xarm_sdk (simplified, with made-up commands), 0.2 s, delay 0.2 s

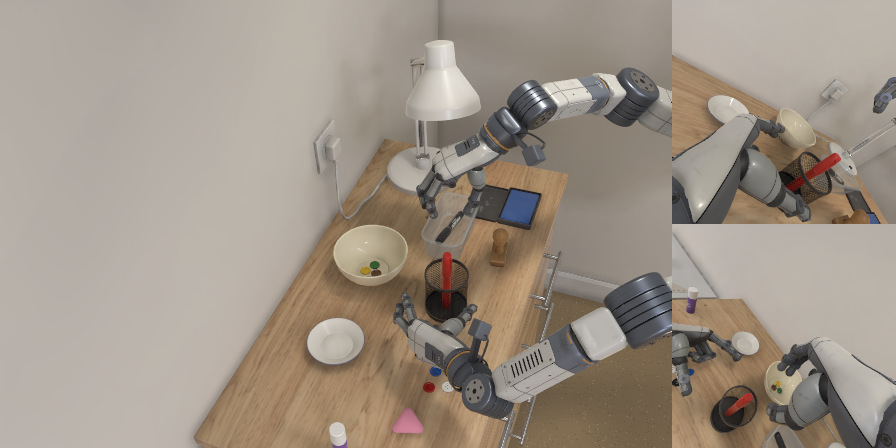R 509 200 1129, 9 11 -99, 88 46 13, 45, tips 15 16 124, 24 76 125, 6 77 125, -10 40 66, -21 40 59. L 497 305 994, 16 -95 -27, -98 -18 3, 96, tips 15 12 123, 24 -105 124, 7 -106 125, -10 -40 66, -21 -39 60. Camera 251 1046 1942, 36 -63 -69, -90 -42 -10
right.set_servo_cartesian([509.4, 199.8, 1129.3, 172.4, -3.0, 118.2])
right.set_gripper_position(401)
right.move_thumb(14.6, 16.5, 124.2)
right.move_index(23.5, 76.3, 125.1)
right.move_middle(6.2, 77.2, 125.0)
right.move_ring(-9.8, 40.1, 66.0)
right.move_little(-21.2, 39.5, 59.1)
left.set_servo_cartesian([496.6, 305.3, 993.6, 173.5, -74.4, -73.6])
left.set_gripper_position(850)
left.move_thumb(14.7, 12.4, 122.9)
left.move_index(23.7, -105.3, 124.4)
left.move_middle(6.7, -106.3, 125.2)
left.move_ring(-9.9, -40.1, 65.9)
left.move_little(-21.5, -38.6, 59.9)

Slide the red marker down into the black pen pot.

finish()
